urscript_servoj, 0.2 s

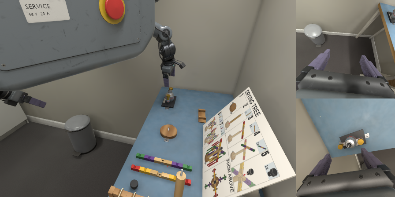R joints 84 9 126 114 47 -31 135, 224 -591 175, 11 -28 -96, -34 89 -30, 94. L joints 36 33 -48 84 -62 -11 -138, 508 85 180, 13 -62 -77, -94 -33 11, 94. Torso joints 681. Camera -340 95 587, 64 -56 -53, -67 -74 -3
servoj([1.4719, 0.1636, 2.1923, 1.9849, 0.8195, -0.5476, 2.3563]) # right
rq_move(0) # right
servoj([0.6273, 0.5838, -0.8431, 1.4687, -1.0745, -0.1956, -2.4105]) # left
rq_move(0) # left
set_torso([0.681])

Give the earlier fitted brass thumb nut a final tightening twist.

servoj([1.4651, 0.1162, 2.2117, 2.0837, 0.7925, -0.6948, 2.2768]) # right
